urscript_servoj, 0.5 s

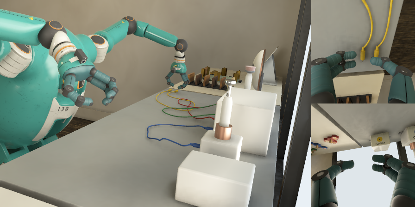R joints 79 117 -40 140 57 -67 -4, 510 -381 1002, 78 -25 -57, 30 95 1, 37, tips 0 -28 129, 12 27 130, -12 27 130. L joints 90 121 -83 92 104 -74 -14, 359 647 849, -6 12 -99, -99 10 7, 29, tips 0 24 129, 12 -22 130, -12 -22 130. Torso joints 360. Base. Camera 872 -971 1189, -35 90 -25, 92 38 8
servoj([1.3760, 2.0459, -0.6937, 2.4470, 0.9927, -1.1720, -0.0772]) # right
rq_move(180) # right
set_thumb([0.000, -0.028, 0.129]) # right
set_index([0.012, 0.027, 0.130]) # right
set_middle([-0.012, 0.027, 0.130]) # right
servoj([1.5778, 2.1144, -1.4521, 1.5992, 1.8199, -1.2988, -0.2366]) # left
rq_move(196) # left
set_thumb([0.000, 0.024, 0.129]) # left
set_index([0.012, -0.022, 0.130]) # left
set_middle([-0.012, -0.022, 0.130]) # left
set_torso([0.360])
set_base([0.000, 0.000, 0.0000])

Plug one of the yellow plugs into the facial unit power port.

servoj([1.3763, 2.0449, -0.6932, 2.4466, 0.9930, -1.1732, -0.0778]) # right
rq_move(181) # right
set_thumb([0.000, -0.027, 0.129]) # right
set_index([0.012, 0.026, 0.130]) # right
set_middle([-0.012, 0.026, 0.130]) # right
servoj([1.5392, 2.0468, -1.4710, 1.5663, 1.8022, -1.3000, -0.2206]) # left
rq_move(225) # left
set_thumb([0.000, 0.018, 0.129]) # left
set_index([0.012, -0.013, 0.130]) # left
set_middle([-0.012, -0.015, 0.130]) # left
set_base([0.000, 0.000, -0.0002])
